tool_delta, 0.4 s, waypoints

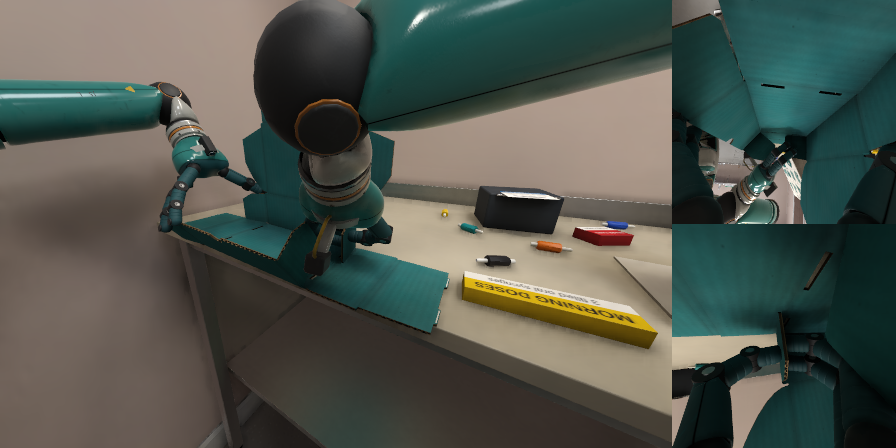R 17 127 313, 11 68 73, -96 -11 25, 0, tips 0 -10 129, 12 6 129, -12 6 130. L -182 109 381, 53 79 -32, 48 4 88, 126, tips 0 100 127, 12 -99 131, -12 -95 134. Base. Head 22 19. Camera 161, 0 32 95, 100 0 0

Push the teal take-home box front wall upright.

R501501502500503500500t500508497i500493496m500492495 L499497500501501501500t500500500i500500500m500501500 B500500500 E499500
